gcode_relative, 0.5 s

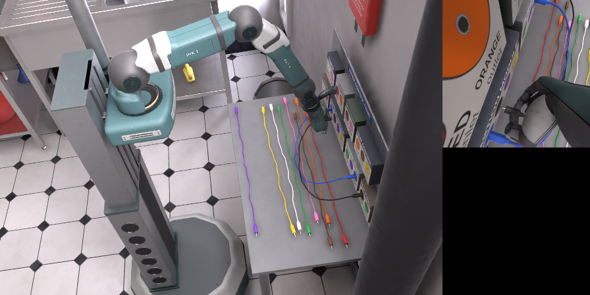R 661 137 107, 46 59 -66, -13 -69 -71, 2, tips 18 34 106, 18 57 108, 6 45 64. Camera 324 -976 1359, -4 64 -76, 99 -9 -13

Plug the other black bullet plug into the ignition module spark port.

G91 G1 X6.1 Y-1.1 Z0.6 A2.8 B-4.4 C-5.0 S0.1
